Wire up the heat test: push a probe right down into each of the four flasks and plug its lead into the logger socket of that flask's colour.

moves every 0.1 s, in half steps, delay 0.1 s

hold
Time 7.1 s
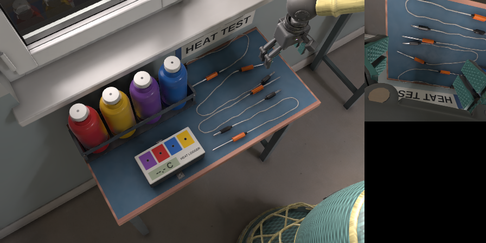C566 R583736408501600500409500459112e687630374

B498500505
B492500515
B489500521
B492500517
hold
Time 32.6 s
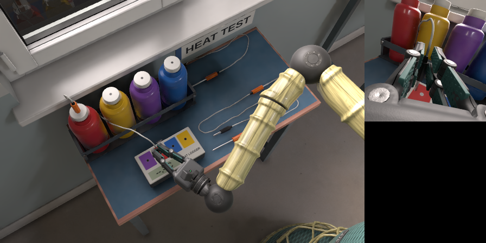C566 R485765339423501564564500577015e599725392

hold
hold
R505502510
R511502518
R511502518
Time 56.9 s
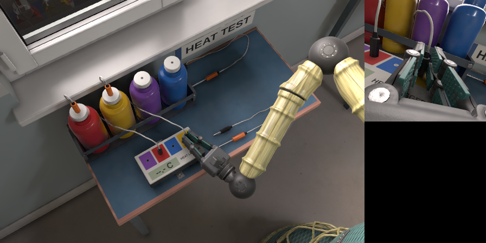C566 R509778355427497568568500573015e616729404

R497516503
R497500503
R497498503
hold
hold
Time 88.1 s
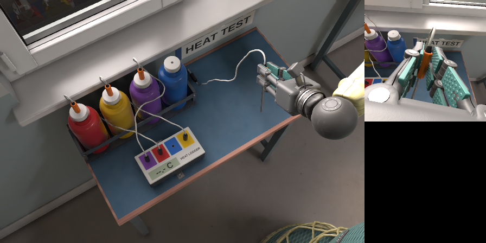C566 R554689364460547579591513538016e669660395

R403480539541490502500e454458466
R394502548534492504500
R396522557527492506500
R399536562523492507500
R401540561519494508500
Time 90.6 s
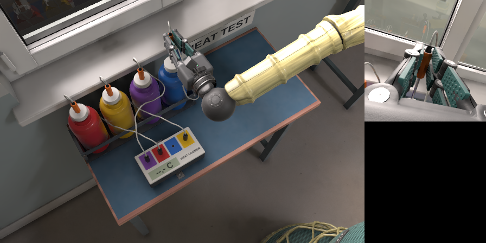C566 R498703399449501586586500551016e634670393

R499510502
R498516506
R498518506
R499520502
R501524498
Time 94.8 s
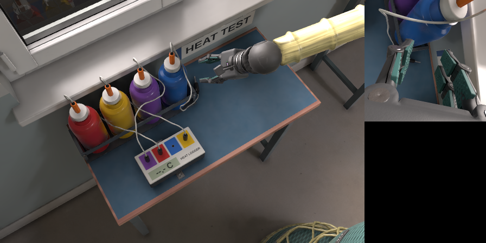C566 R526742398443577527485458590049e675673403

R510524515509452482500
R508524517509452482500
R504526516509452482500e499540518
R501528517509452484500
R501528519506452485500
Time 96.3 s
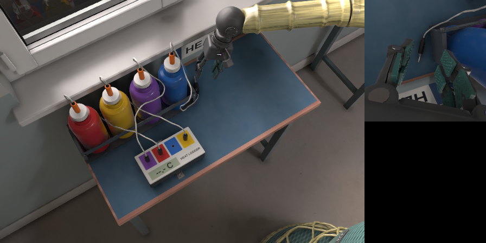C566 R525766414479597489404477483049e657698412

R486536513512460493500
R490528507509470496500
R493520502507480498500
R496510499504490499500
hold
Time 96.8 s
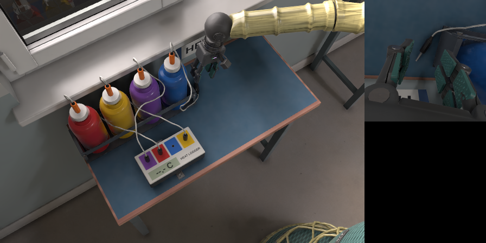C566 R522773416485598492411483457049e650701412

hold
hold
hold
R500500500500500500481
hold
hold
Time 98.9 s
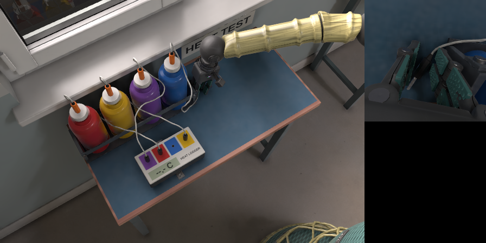C566 R520793411485598492411483458016e646709413

hold
hold
hold
hold
hold
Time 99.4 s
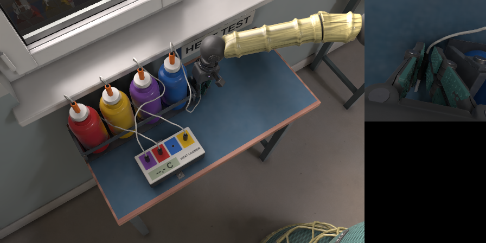C566 R520793411485598492411483458015e646709413

hold
hold
hold
R503496497
R509482482
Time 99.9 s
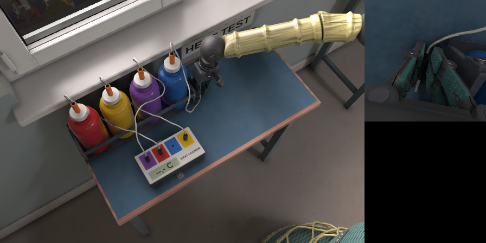C566 R520793410485598492411483458015e646709413

R517466463498502499500
R525448443496508501500
R530434425493516502500
R529426415490526505500
R524426411487534509500
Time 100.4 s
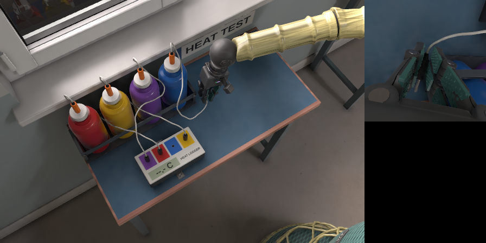C566 R527778394481598490407479470015e656699412

R516432415486540513500
R510440422487544515500
R504448430489546516500
R501454440491546516500
R498460443493546517500
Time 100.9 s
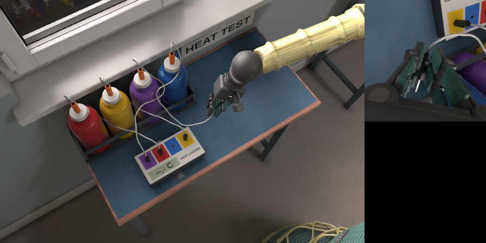C566 R530762374464593493407465513015e665687409

R495464446495546517500
R492466450493546517500
R491470452491548516500
R491474458488546513500
R489478459486544513500
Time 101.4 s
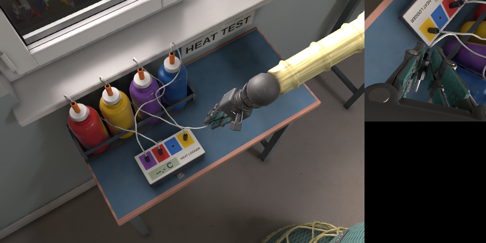C566 R528754360450586505428455553015e665674403

R486484461485546516500e480476484
R486486463482546518500e477482487
R485490466480542517500e478488491
R482492468480540519500e475496493
R481496472479540521500e475508499
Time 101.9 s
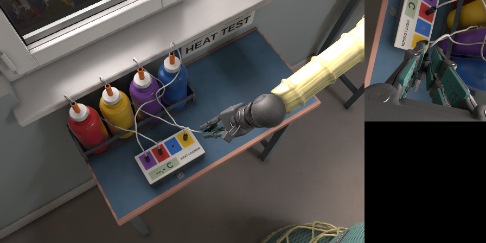C566 R524751350441579514464458584015e658670400

R481498474478540525500e472516502
R480502475480536527500e472526509
R478506477479534529500e469538514
R476508481480532534500e466550517
R476510481483530537500e461560520
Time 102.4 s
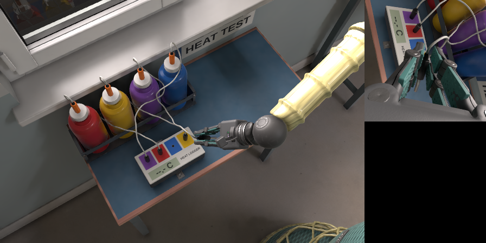C566 R519751344428566522505473596015e650678403

R474512482486528540500e453570520
R473514486488528540500e447578518
R472516488492528543500
R472516490498526543500
R469520491504526545500
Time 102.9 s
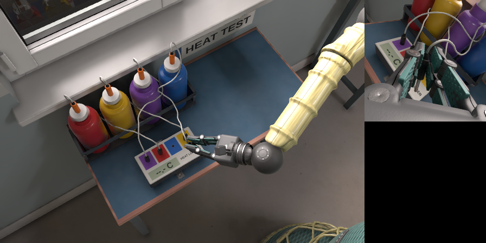C566 R511755340415538537537491593015e635698406

R468522495508526544500
R466526501512526543500
R465528505517526540500
R465530513521526535500
R465532519521524529500
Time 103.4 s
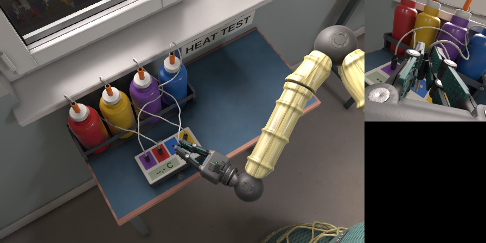C566 R502761341419500559559500581015e611717399

R473530521517518522500
R480524519513512512500
R490512514508506507500
hold
hold
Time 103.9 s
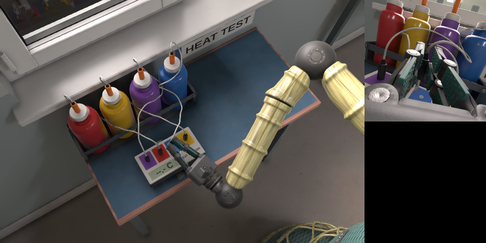C566 R497766345426484566566500575015e603723395

R500500500
R500500500499502498500
R504502509497512495500
R506502516497522495500
R504502514497522497500e484508491
R504502509497514497500e486502490
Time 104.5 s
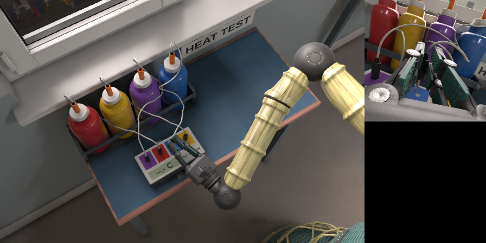C566 R498767347433488573574499567015e601725394

R501504504498506499500e495508496
R499510502500502500500e498512499
R499516504e498506499
R497518503
R500520500
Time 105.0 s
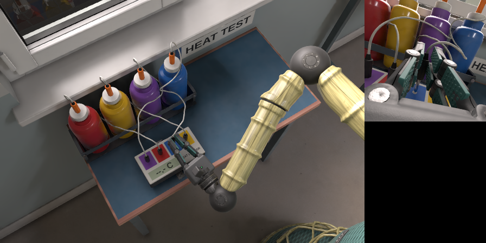C566 R498769349437489576577499564015e599727393

R502524499
R502526499
R501528498
R501536498
R501536498
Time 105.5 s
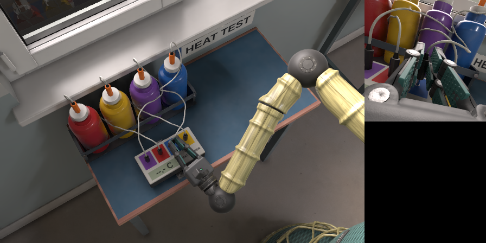C566 R498774348437487576577500564015e598730392

R500544500
R499548502
R500542500
hold
R500530500
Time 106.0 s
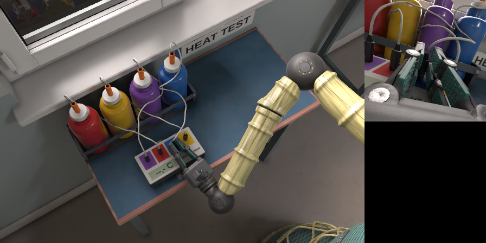C566 R498777348437486576577499564015e598732392

hold
R500526500
R500512500
R500500500
R501496498
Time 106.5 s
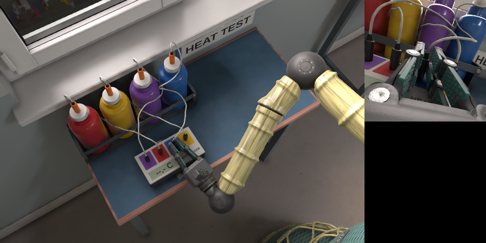C566 R498777349436488576577499564015e598732392

hold
hold
R501498498499500498514
R503500497499500498519
R513492483495500494500
R523482469490500491516
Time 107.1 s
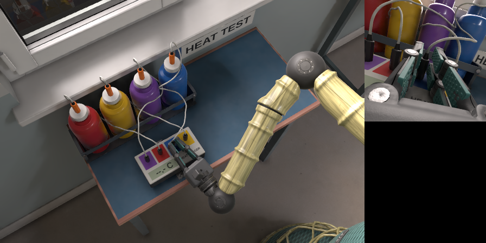C566 R499777348436489576577499564035e599732393

R533462458481502486500
R540446449473502480508
R540434449468500474500e518478511
R536428454467500472505e513470506
R530432461468500474500e510442501
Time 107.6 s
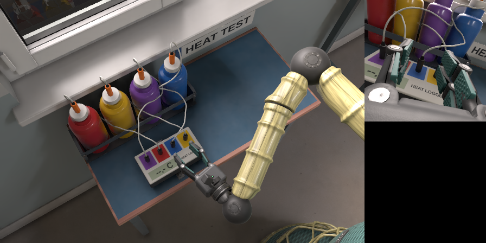C566 R508764336437518576577499564055e602727395

R524440467473500480500e509418496
R517456478480502484503e507422492
R510472488487502488500e507434492
R504486495493500494500e506462495
R501496498e502486499
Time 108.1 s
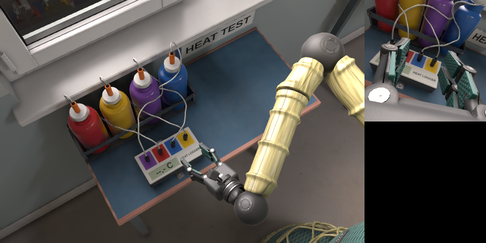C566 R514751329442542570577499564060e604709393

hold
hold
hold
hold
hold
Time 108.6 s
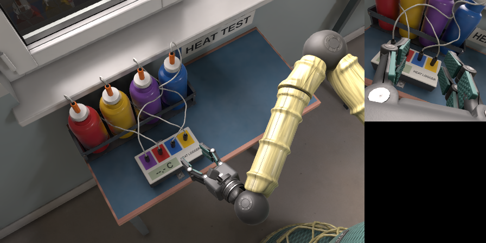C566 R514751329443543570577499564060e604708393

hold
hold
hold
hold
hold
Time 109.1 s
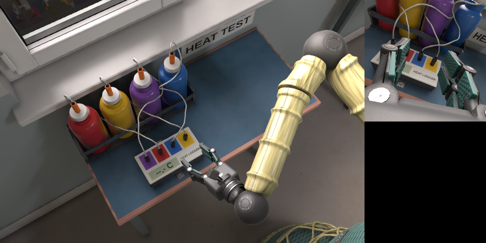C566 R514751329443543570577499564060e604708393

done
